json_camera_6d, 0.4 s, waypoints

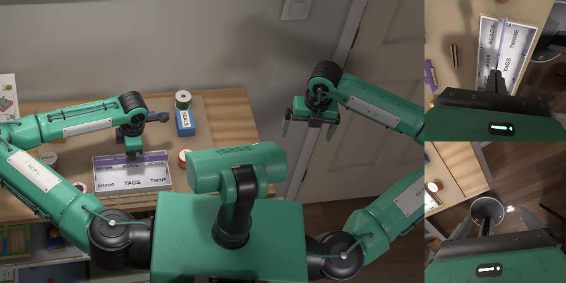R 252 -21 1678, -10 62 78, 99 8 6, 110. L -234 41 1832, -11 63 77, 18 78 -60, 2. Base. Camera 1570, 10 -62 -78
{"right": {"position": [0.252, -0.021, 1.678], "rotation": [0.025, -0.777, 0.629, 0.995, 0.082, 0.062], "gripper": 0.110}, "left": {"position": [-0.234, 0.041, 1.832], "rotation": [0.977, -0.076, 0.198, 0.182, 0.776, -0.603], "gripper": 0.002}, "base": [0.000, 0.000, 0.000]}

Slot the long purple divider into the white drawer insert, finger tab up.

{"right": {"position": [0.252, -0.021, 1.679], "rotation": [0.025, -0.778, 0.628, 0.995, 0.082, 0.062], "gripper": 0.110}, "left": {"position": [-0.232, 0.059, 1.830], "rotation": [0.977, -0.079, 0.200, 0.185, 0.778, -0.600], "gripper": 0.000}, "base": [0.000, -0.001, -0.001]}
